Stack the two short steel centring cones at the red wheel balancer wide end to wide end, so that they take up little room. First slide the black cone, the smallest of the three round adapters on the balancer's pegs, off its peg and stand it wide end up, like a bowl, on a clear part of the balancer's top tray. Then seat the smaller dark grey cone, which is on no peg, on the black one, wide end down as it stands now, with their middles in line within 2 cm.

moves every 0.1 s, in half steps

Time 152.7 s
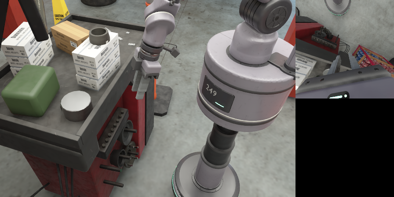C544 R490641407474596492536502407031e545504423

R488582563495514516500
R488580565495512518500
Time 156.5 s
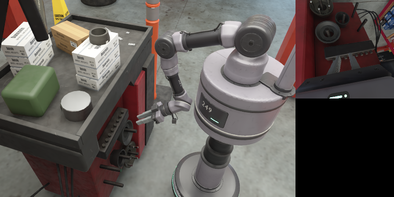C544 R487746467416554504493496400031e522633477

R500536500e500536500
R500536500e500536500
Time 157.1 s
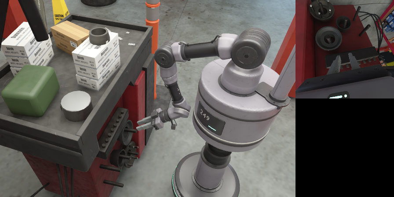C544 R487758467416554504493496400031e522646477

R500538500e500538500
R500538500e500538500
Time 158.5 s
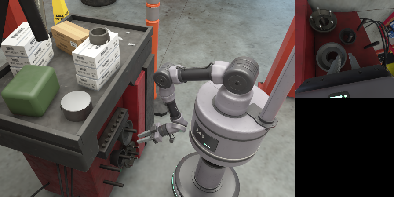C544 R487788467416554504493496400031e522676477

R500538500e500538500
R500538500e500540500
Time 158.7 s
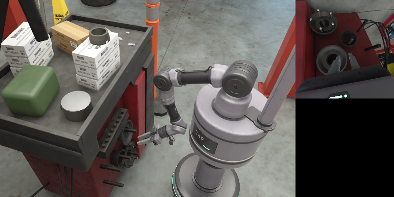C544 R487792467416554504493496400031e522680477

R500540500e500540500
R500540500e500540500
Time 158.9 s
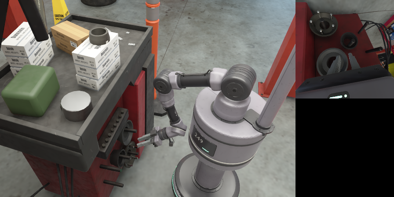C544 R487797467416554504493496400031e522684477

R500538500e500540500
R500538500e500538500
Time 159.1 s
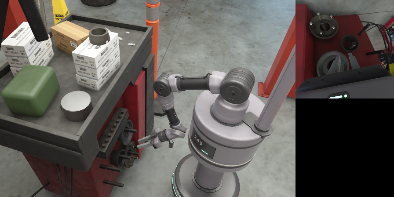C544 R487801467416554504493496400031e522689477

R500538500e500538500
R500534500e498534502
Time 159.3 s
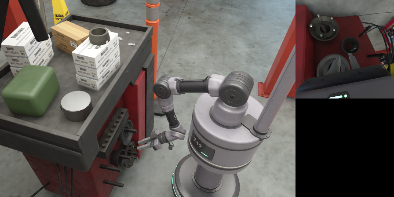C544 R486805467416554504493496400031e522693477

R500528500e496530504
R500520500e498522502
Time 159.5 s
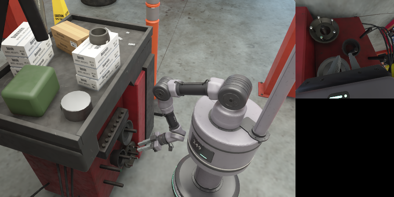C544 R487808467416554504493496400031e521696477

R500512500e500514500
hold
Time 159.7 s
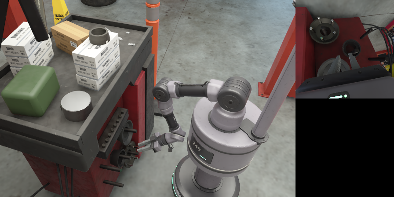C544 R486810467416554504493496400031e521698478

R500504500
hold
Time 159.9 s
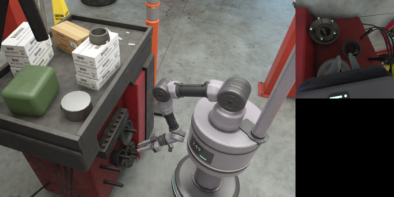C544 R486810467416554504493496400031e521698478

hold
hold
R474518502500500502500
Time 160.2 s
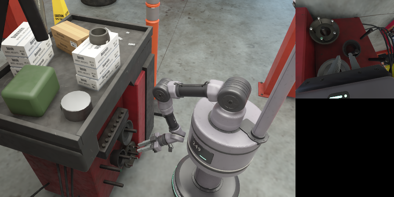C544 R486810467416554504493496400031e521698477

R443536506
R427544507500500502500
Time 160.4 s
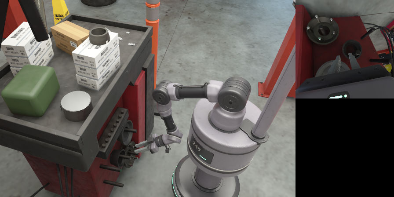C544 R480814467415553504493496400031e521701474

R425544507500500502500
R433538506500502502500
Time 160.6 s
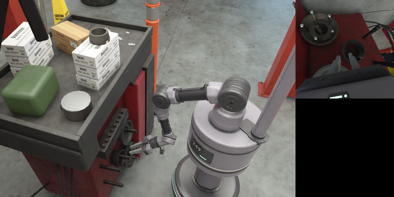C544 R472819468414552503493496400031e521705470

R448530505500502502500
R462522503
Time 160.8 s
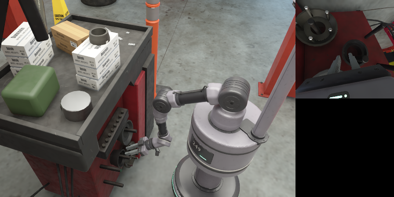C544 R466822469414551504493495400031e521708467

R470518502
R472516502
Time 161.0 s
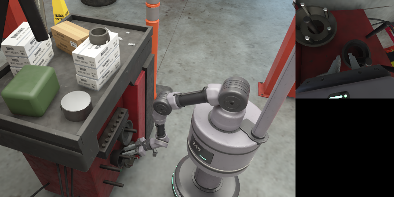C544 R462824469414551504493495400031e522710466

R474518500
R474516500
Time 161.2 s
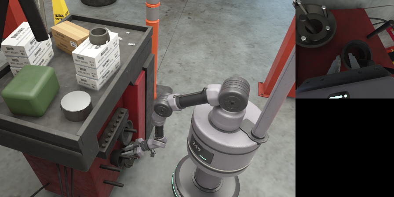C544 R460826469414551504493495400031e523712464

R478514503
R488508501
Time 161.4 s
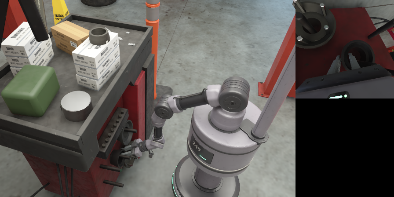C544 R456828469414551504493495400031e523714463

hold
hold
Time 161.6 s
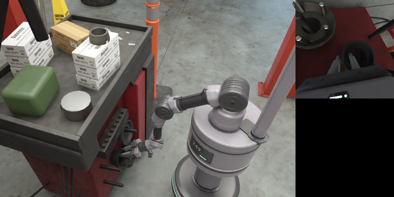C544 R456828469414551504493495400031e523714463

R500500500500500500468
hold
hold
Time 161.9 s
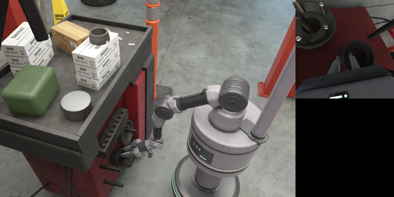C544 R456828469414551504493495400031e523714463

hold
hold
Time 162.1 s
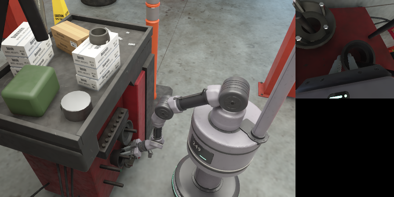C544 R456828469414551504493495400024e523714463

hold
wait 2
R508486499
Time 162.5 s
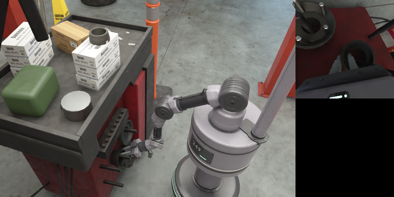C544 R456828469414551504492495400024e523714463

R518474495
R525474490
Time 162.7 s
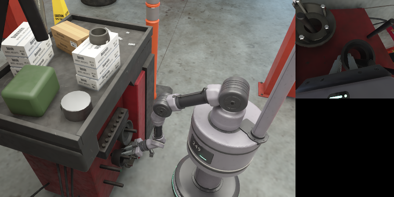C544 R459825468415552504492496400023e521711464

R531478490
R545478485498500500500
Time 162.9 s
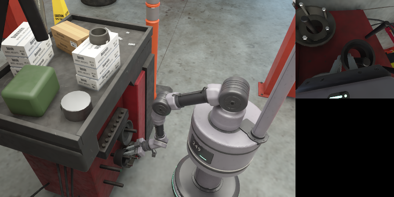C544 R463823467415552504492496400023e520709464

R555478482498500498500
R568478478496500494500
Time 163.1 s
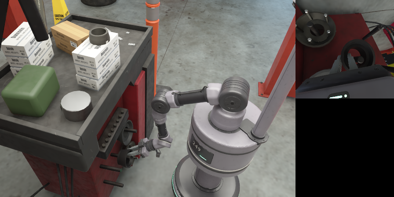C544 R470821465416554504493496400023e519706465

R576476475495500492500
R580472475493500487500
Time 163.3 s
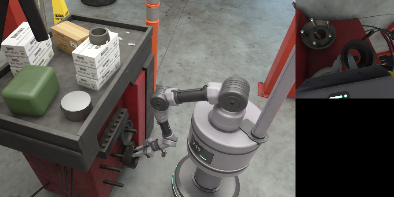C544 R479818462419558503492494400023e518702467

R578466475493500484500
R559454482491504483500
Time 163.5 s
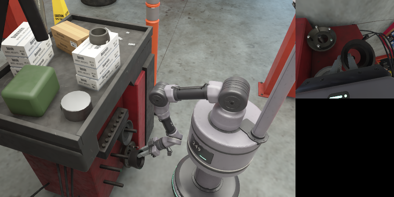C544 R488814459423564502492492401023e516697468

R539448491491510487500
R518464497494508494500
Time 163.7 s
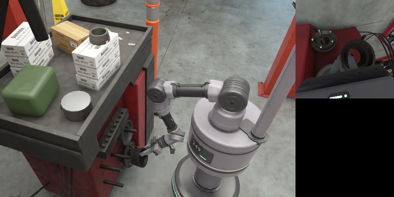C544 R491809459427568503487490401023e514690468

hold
R498494500498500502500
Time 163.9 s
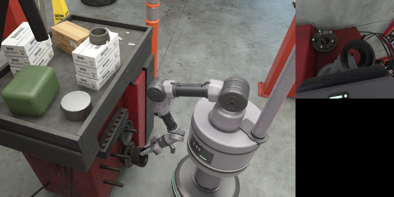C544 R491809459427568503487490401023e513689468

hold
R502490502496500502500
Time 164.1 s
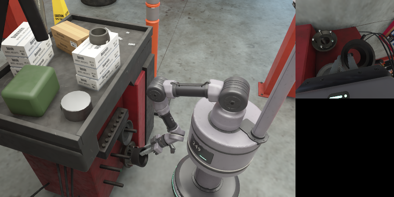C544 R491808459427568503487490401023e513688468

R505466510492508495500
R511436519489518487500
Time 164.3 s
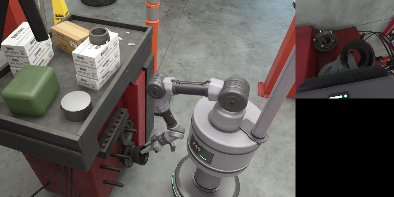C544 R492804460430571504482487402023e513685470

R514412525487524483500
R514400529485526483500
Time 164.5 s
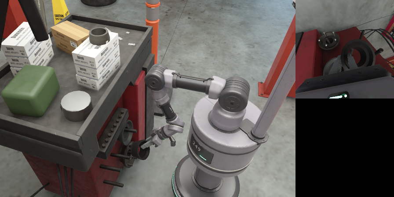C544 R494794463436576507472485405023e511671470

R516396531485528483500
R516396531487530483500
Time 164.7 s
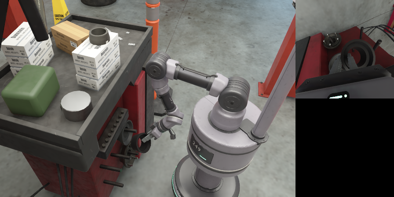C544 R496783467442581509461482410023e512655471

R516396527487530483500
R518394527487532485500
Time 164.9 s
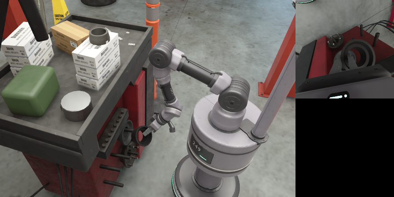C544 R498771470450586511450482415023e515639469

R520392527487534487500
R520394525487534487500
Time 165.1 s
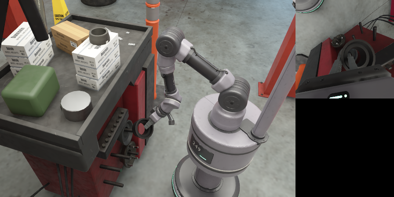C544 R501760473457589513438481424023e522623467

R520394525489534489500
R520392525489534491500
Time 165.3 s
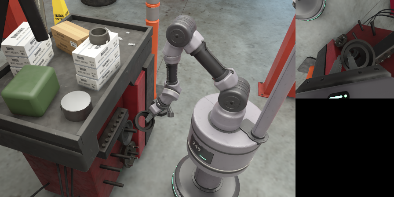C544 R503749475463592515428482433023e531610464

R518392525488534495500
R519392523490534497500
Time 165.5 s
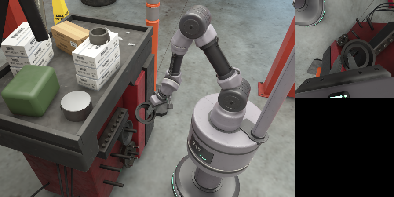C544 R505737478467593515420481443023e543598460

R519392521490536499500
R517392521490536503500
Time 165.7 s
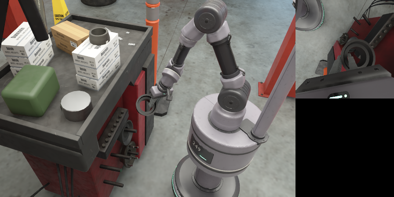C544 R507725480470594516413480456023e554590455

R517392523489534507500
R515392521489534509500
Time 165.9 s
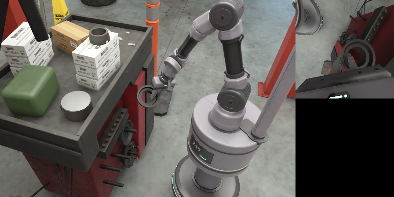C544 R509714483470594515408476468023e566585451

R513390523489534511500
R512392527489532511500
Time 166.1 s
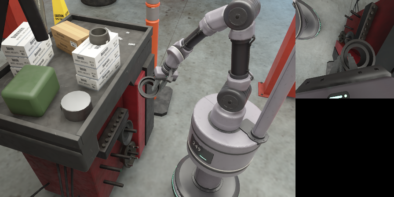C544 R511702485469594515406472481023e577582446

R512392529489532511500
R510392531489534513500
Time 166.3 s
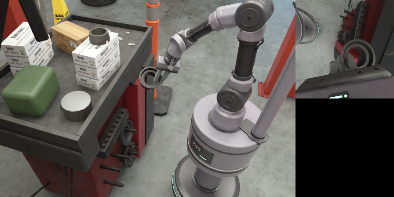C544 R513691489467593515406468494023e585580441

R504392532489532513500
R498394536489532513500
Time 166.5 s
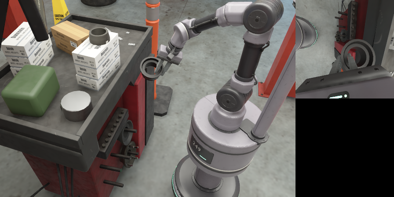C544 R513679492465593515407464507023e591580437

R487398543489532513500
R475404548487534513500
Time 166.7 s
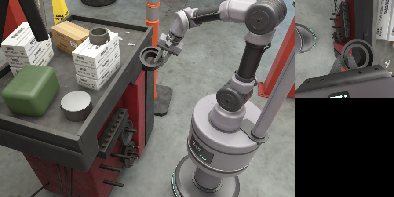C544 R512669497463592515410461521023e592580435

R456416553485534513500
R440430558485532513500
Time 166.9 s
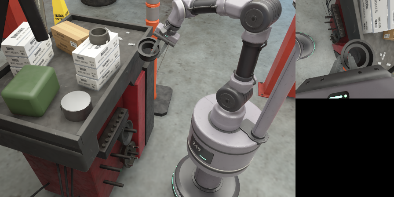C544 R506660503462592514415460535023e589580438

R426448559485532511500
R418464559485532511500
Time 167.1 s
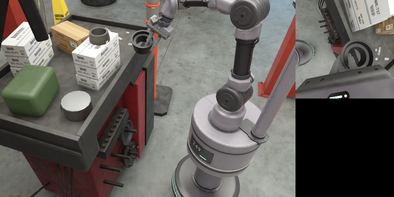C544 R498656510462592512422461548023e583581445

R408478556485530511500
R404488552483530511500
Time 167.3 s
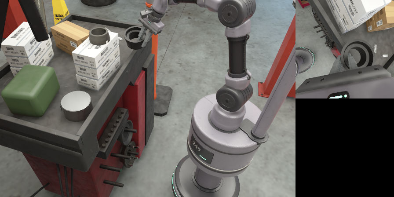C544 R488654516461591510429463560023e574583452

R401500542483530511500
R400510531483530511500
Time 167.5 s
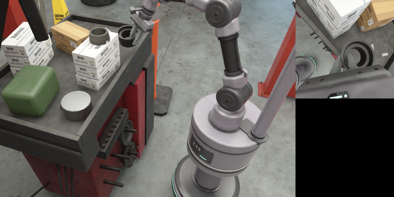C544 R477655520460591508437466570023e566587459

R408524522481528509500
R425538515482526507500
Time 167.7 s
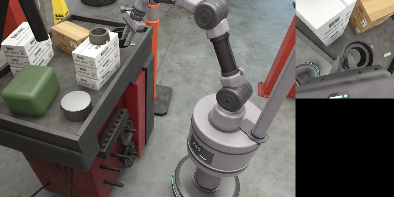C544 R467659522459591505446472579023e557592466

R453542507484522505500
R480536501488516503500
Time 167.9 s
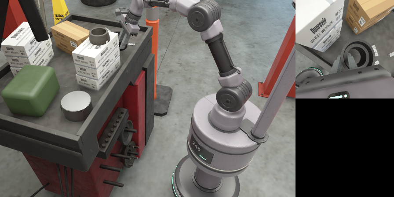C544 R463664523459591502452477585023e552596469

R494518500496508502500
hold
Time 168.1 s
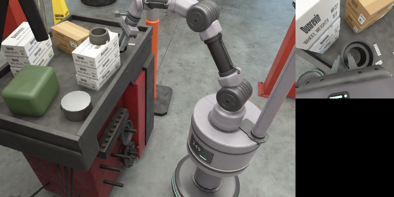C544 R462666523459591502454478586023e551597470

hold
hold
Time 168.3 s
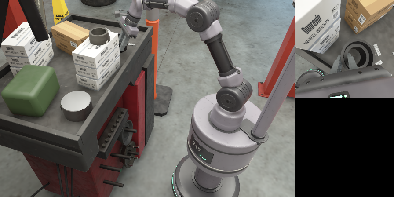C544 R462666523459591502454478586023e551597470

hold
hold
R500510500504502502500
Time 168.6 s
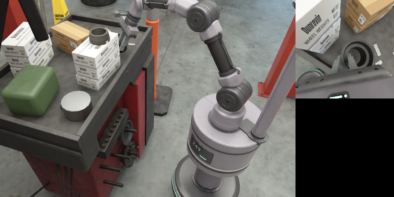C544 R462666523459591502454478586023e551597470

R500526500506502502500
R500524500
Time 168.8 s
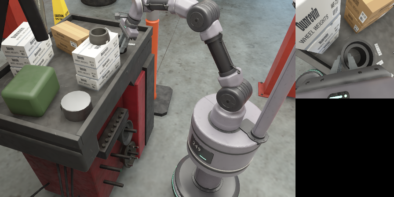C544 R462670523459591504455476586023e551597470

R500518500502500498510
R500510500500500498509
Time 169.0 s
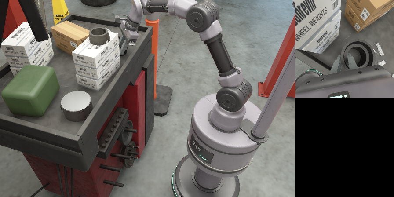C544 R462672523460591504455477586023e550597470

hold
hold
